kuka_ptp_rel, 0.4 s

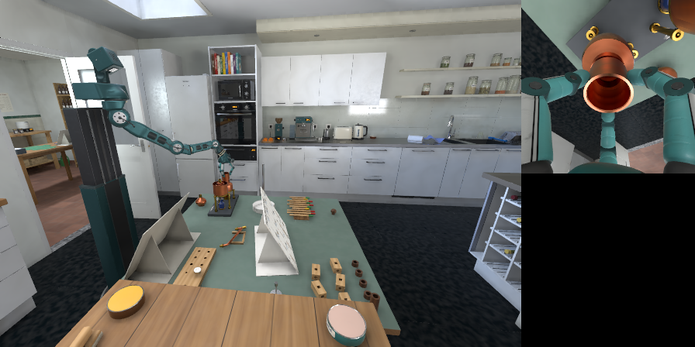R joints -45 48 46 -12 -57 -161, 527 414 224, 0 0 -100, -88 -48 0, 51, tips 0 -33 151, 30 17 152, -29 17 151. Torso joints 795. Base. Camera 1070 -1110 744, -17 94 -31, 98 17 -1

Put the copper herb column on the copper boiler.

PTP_REL {A1 -0.02, A2 0.33, A3 -2.39, A4 -0.32, A5 2.00, A6 0.56}
GRIP(35.7)
SET_middle({middle_x 0.0, middle_y 1.0, middle_z 1.0})
